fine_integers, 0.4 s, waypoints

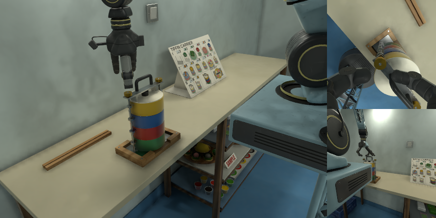R 544 232 291, -1 1 -100, 78 -62 -1, 33, tips 0 -30 158, 30 122 159, 0 27 160, -30 125 157. Base. Camera -72 759 592, 59 -67 -45, -76 -64 -4
54434,23202,29105,-28197,-13643,63,3335,0,-2964,15772,3034,12249,15900,0,2701,15992,-3034,12469,15703,0,0,0

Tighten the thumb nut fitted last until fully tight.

54513,19851,31350,-26184,-17219,62,3271,0,-2945,15734,3034,12599,15555,0,2728,15968,-3034,12462,15710,-2,0,1
